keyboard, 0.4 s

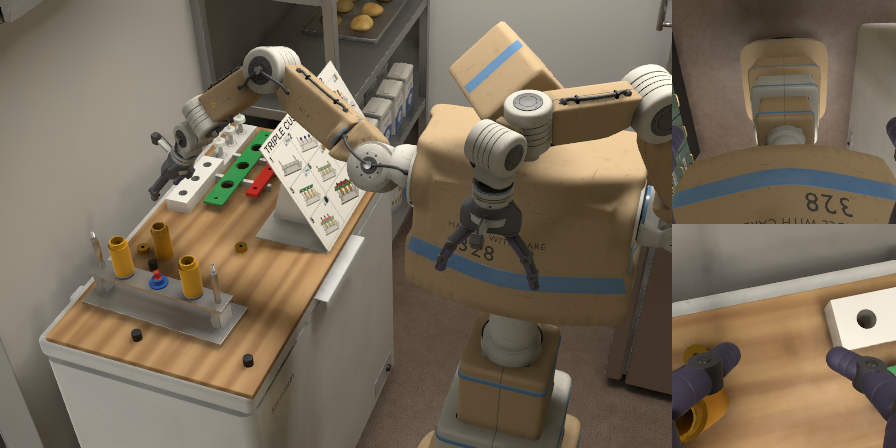R -464 1244 1712, -44 84 32, 59 0 81, 55, tips 0 -36 146, 0 35 146. L 189 955 1054, 0 100 0, -93 0 36, 126, tips 0 75 146, 0 -74 147. Base. Camera 1390, -3 63 78, 100 5 0

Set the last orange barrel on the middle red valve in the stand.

R> a5 s57 q9
